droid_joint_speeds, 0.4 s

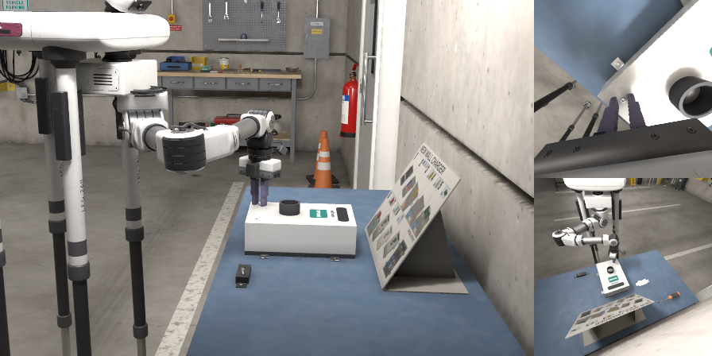R joints 55 90 -86 139 -87 92 -168, 546 81 101, 0 1 -100, 95 -31 0, 17. Torso joints 642. Base. Camera 1006 -1517 584, -26 94 -24, 96 27 1

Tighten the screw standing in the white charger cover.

[0.00, 0.00, 0.00, 0.00, 0.00, 0.00, 0.00, 1.00, 0.000, 0.000, 0.000, 0.000]
